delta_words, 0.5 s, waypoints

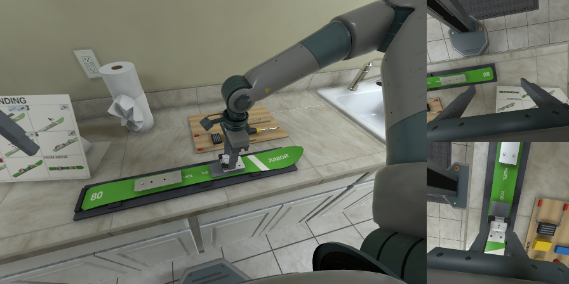R 59 452 343, 0 100 0, -24 0 97, 41. L -453 250 205, 0 100 0, -97 0 -24, 128. Base. Head -14 46. Camera 524, 0 72 69, 100 0 0

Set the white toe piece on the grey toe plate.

R down 12 close 10 L right 0 tipaway 0 B500500500 E500499
